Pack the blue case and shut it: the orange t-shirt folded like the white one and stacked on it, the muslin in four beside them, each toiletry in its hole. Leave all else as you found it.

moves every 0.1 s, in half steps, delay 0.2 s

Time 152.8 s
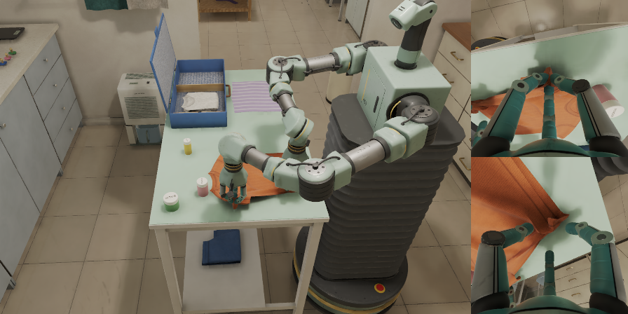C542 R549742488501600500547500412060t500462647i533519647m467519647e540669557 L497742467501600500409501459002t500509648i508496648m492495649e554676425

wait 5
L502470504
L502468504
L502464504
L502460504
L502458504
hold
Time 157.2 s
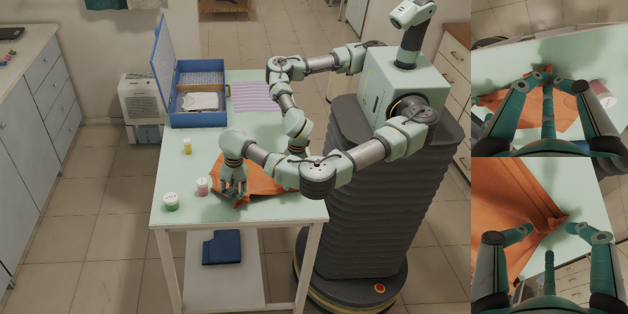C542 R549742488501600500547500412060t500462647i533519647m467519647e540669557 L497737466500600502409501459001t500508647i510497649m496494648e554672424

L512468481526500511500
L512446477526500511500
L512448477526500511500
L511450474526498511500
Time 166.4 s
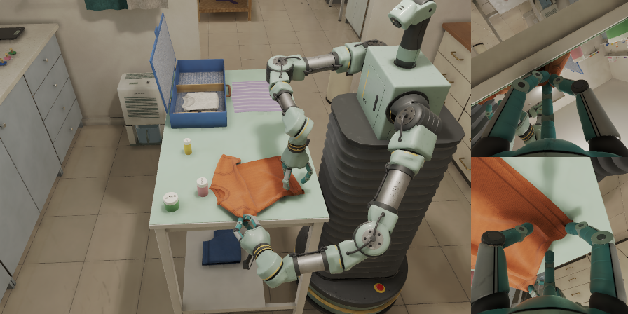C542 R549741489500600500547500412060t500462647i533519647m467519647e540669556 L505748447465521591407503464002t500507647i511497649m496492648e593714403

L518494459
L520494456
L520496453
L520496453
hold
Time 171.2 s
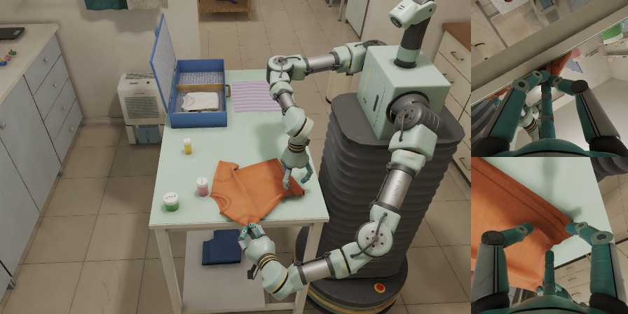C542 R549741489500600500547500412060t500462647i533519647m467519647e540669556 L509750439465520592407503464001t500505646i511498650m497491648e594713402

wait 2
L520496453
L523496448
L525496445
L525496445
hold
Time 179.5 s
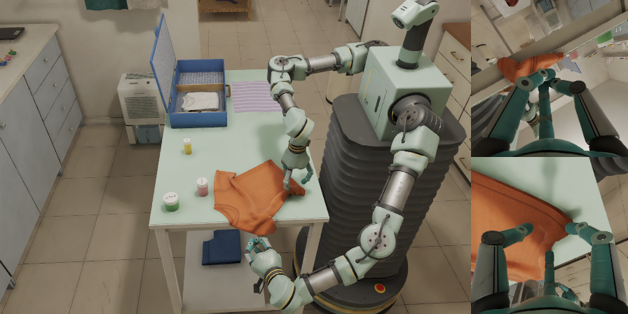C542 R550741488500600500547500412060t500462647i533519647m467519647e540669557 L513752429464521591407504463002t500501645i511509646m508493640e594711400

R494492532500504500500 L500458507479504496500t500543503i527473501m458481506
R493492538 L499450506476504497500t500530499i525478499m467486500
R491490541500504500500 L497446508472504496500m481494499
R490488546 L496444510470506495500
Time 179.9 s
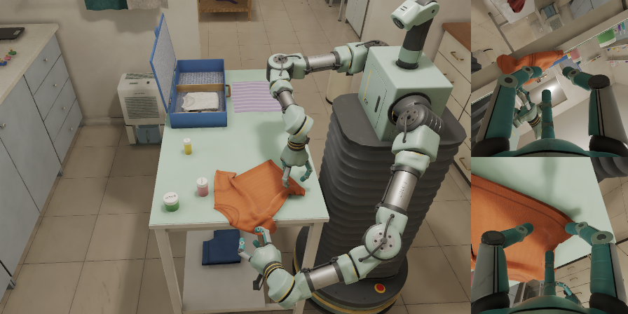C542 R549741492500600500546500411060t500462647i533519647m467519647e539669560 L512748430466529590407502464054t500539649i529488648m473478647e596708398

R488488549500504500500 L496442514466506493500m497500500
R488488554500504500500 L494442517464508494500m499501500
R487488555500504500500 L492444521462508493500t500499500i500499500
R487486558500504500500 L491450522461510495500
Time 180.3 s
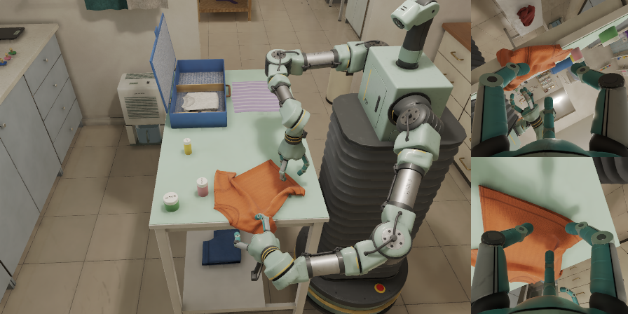C542 R547739499500600500544500410060t500462647i533519647m467519647e538667567 L511740431470545584406499467076t500547647i539479647m460475646e598700393

R486486560500506500500 L490456524459508493500
R486486564 L489466526458510495500m500501500
R485486566500506500500 L486476529460516496500
R484484568 L485484535462524500500
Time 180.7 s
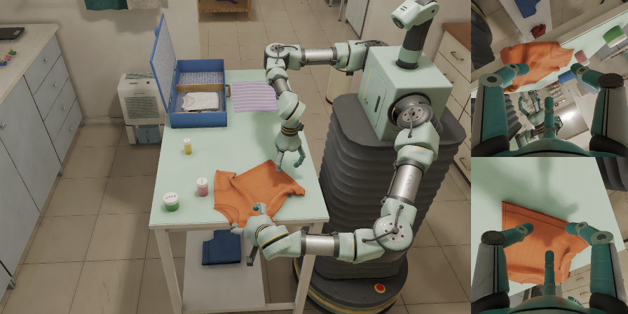C542 R544737508500600500542500409060t500462647i533519647m467519647e537666576 L510733434476563574404495473076t500546647i539478647m460476646e595692390

R484484568500506500500 L483488546464530501500
R484484568500506500500 L481490554463532503500
R484484568500506500500 L479492564463532503500
R484486568500506500500 L475492574465532504500
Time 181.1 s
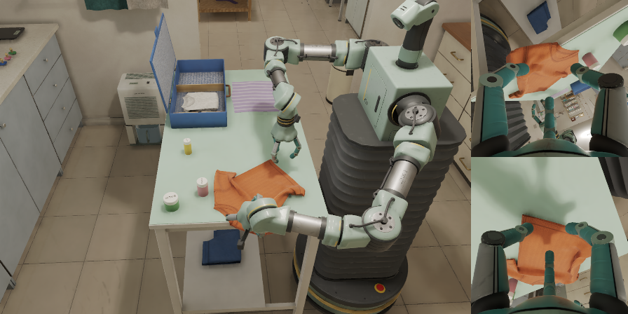C542 R541735519500600500539500408060t500462647i533519647m467519647e538664587 L507731439485578561401491487076t500546647i539478647m460477646e588687393

R484486568 L476492584466532502500
R484486568500506500500 L473494592466532502500
R485484566 L472494598466532502500
R483484565500506500500 L471494602466532502500
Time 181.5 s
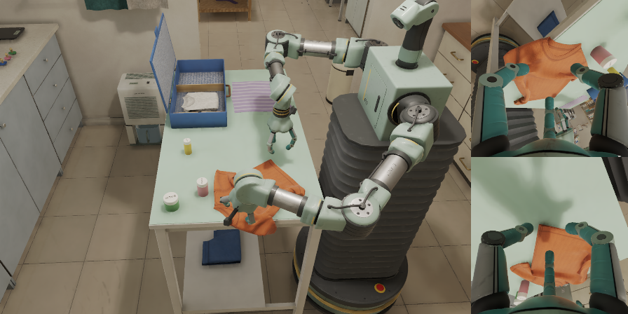C542 R538733529500600499536500407060t500462647i533519647m467519647e540662598 L503731451493588546401489507076t500546647i539478647m460477646e576683400

R485486561 L472494605467530503500
R486486560502506501500e518484547 L471496607468530502500
R487488558e518486547 L471496607470528503500
R487488555500504500500e519488545 L471496607472526504500
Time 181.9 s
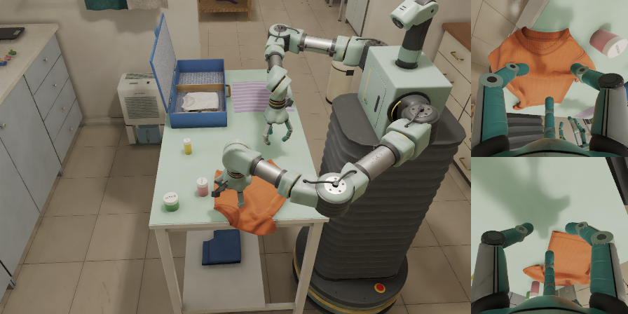C542 R535731540500600499534499406060t500462647i533519647m467519647e543661608 L498731467499595530404491526076t500546647i539478647m460477646e562678413

R489488552500504500500e518492542 L473494603475524503500
R491490549500504500500e520490540 L475498600475522503500
R491490544500504500500e518492535 L477498594477522502500
R492490540500504500500e518492532 L478498588479520503500
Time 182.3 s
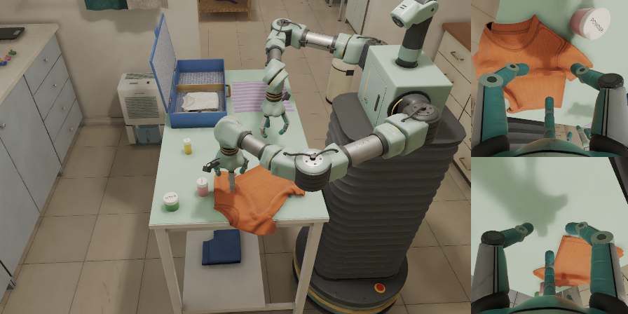C542 R533730548500600500531500405060t500462647i533519647m467519647e546658616 L494731483501599515409495541076t500546647i539478647m460477646e551673430

R492488535e515496528 L481496580482518503500
R494490529 L485496569485514502500
L491498544490510501500
hold
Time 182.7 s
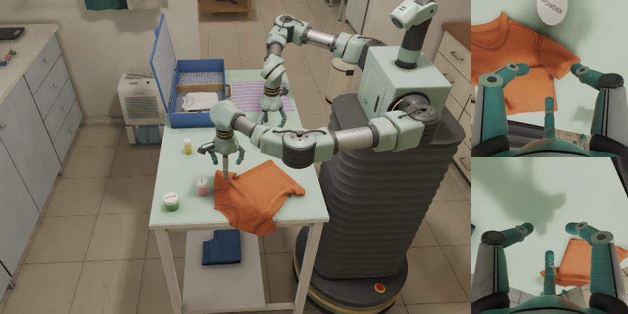C542 R531728555500600499530499404060t500462647i533519647m467519647e549657622 L490731497501600503414500552076t500546647i539478647m460477646e544670448

R502498501
L503496499
hold
hold
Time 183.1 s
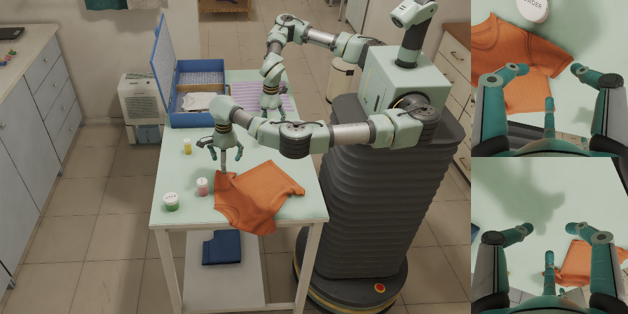C542 R531728557500600499530500404060t500462647i533519647m467519647e550657623 L489731501501600499416501554076t500546647i539478647m460477646e543668457

hold
hold
R502498497 L504498498
hold
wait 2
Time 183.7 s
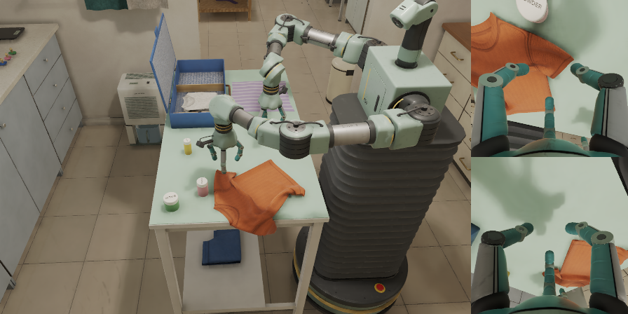C542 R531728557500600500529500404060t500462647i533519647m467519647e550657624 L489731502501600499416501554076t500546647i539478647m460477646e543668457

hold
B499499501
B497495507
B493488518
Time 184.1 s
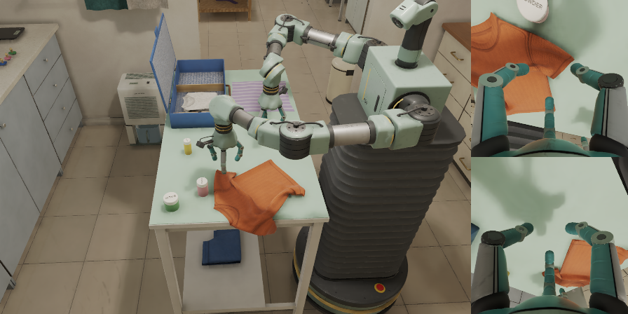C542 R531728557500600500529500404060t500462647i533519647m467519647e550657623 L489731501501600499416501554076t500546647i539478647m460477646e543668456

B489480530
B484472541
B480464551
R504496505 B477458560
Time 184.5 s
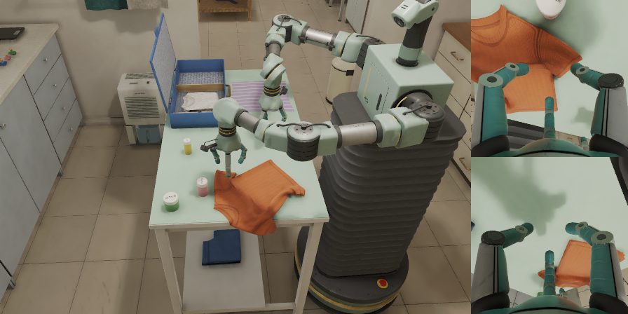C542 R532728555500600500535500406060t500462647i533519647m467519647e548657623 L493731497501600500413501549076t500546647i539478647m460477646e548668456

B475453567
B473449573
B472446578
L502498501 B471444581
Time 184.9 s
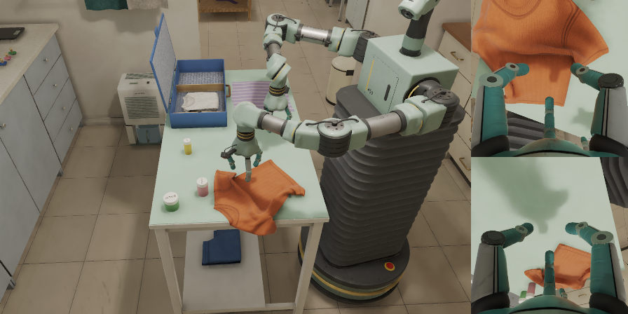C542 R537728554500600500552500414060t500462647i533519647m467519647e540656624 L509731491501600500405501532076t500546647i539478647m460477646e569668459

B471443581
B471443580
B472445578
B473448574
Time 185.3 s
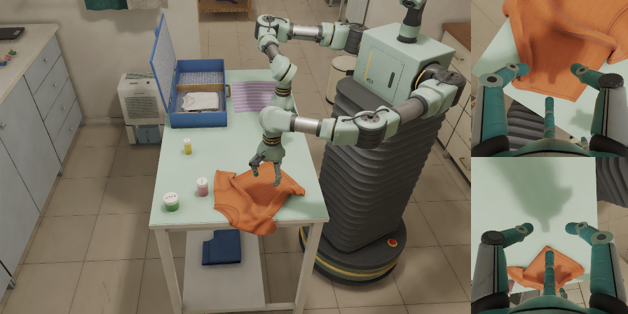C542 R543728554500600500570500429060t500462647i533519647m467519647e530657622 L531731485501600500400501509076t500546647i539478647m460477646e596668469

B475453568
B477458561
B480464552
B484471542
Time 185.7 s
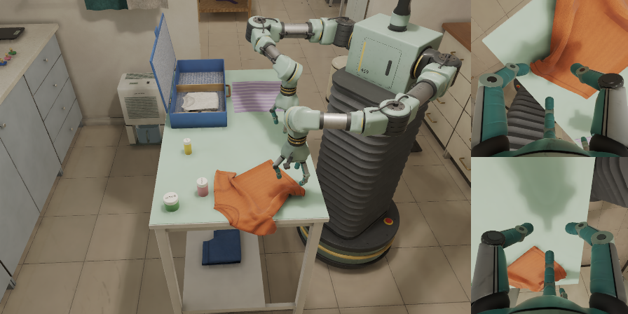C542 R548728555500600500584500445060t500462647i533519647m467519647e521657618 L550731485501600500401501488076t500546647i539478647m460477646e618668483

B488479531
B492487520
hold
hold
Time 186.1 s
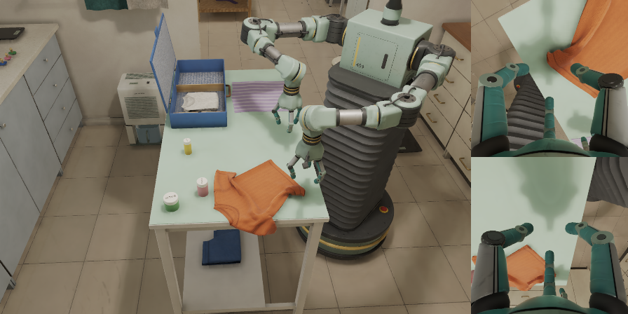C542 R550728556500600500589500455060t500462647i533519647m467519647e516657615 L561731487501600500403501477076t500546647i539478647m460477646e630668493

hold
hold
hold
hold
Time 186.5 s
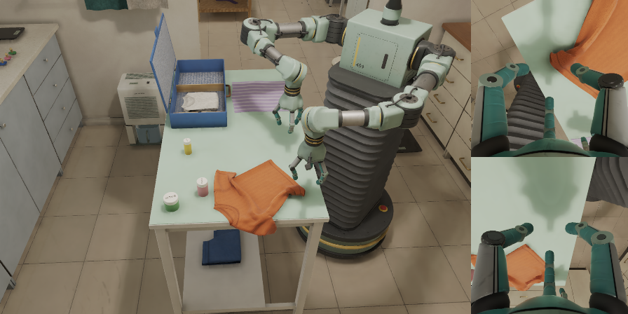C542 R551728555500600500590500456060t500462647i533519647m467519647e516657614 L562731486501600501403501476076t500546647i539478647m460477646e632668495

hold
hold
hold
hold
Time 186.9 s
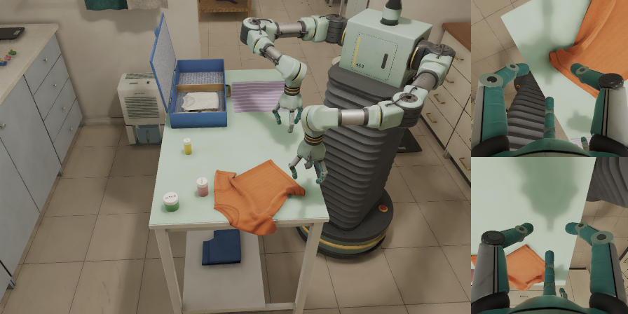C542 R551728555500600500590500456060t500462647i533519647m467519647e516656615 L562731487501600500403501476076t500546647i539478647m460477646e632668495

hold
hold
L499504502t500495499i496502500m504503500
L494510501
L490518501t500495500i496502500m504502500
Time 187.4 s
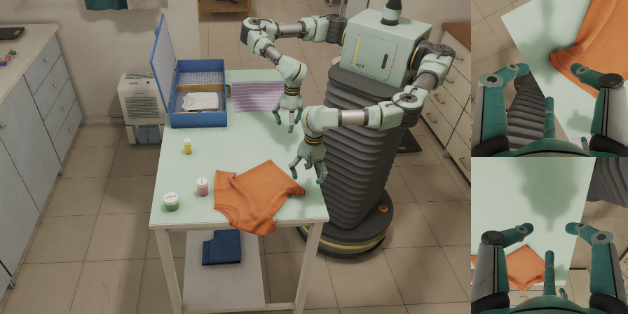C542 R551728555500600500590500456060t500462647i533519647m467519647e516656615 L562731486501600500403501476076t500546647i539478647m460477646e632668495

L488524500t500495500i496502500m504502500
L488530500499500502500t500498500i496502499
L487534501499502502500t500488497i483509495m516509496
L488536500t500496499i495503499m504502499
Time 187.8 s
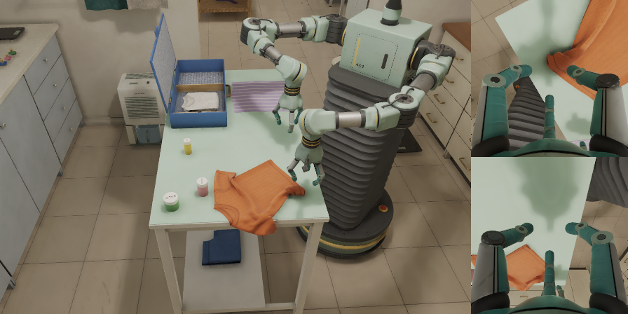C542 R551728555500600500590500456060t500462647i533519647m467519647e516656615 L560734486501600500403501476064t500539646i534480647m465480646e630670496

L490536501t500502501i503498501m498499501
L493536500499500502500
L497538501
L500534500t500501500
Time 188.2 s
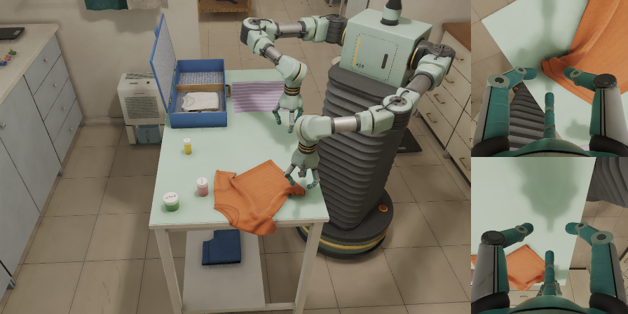C542 R551728555500600500590500456060t500462647i533519647m467519647e516656615 L557741486501600500403501477054t500536646i529483646m469482646e627674499

L502532501
L502528501
L502524501
hold
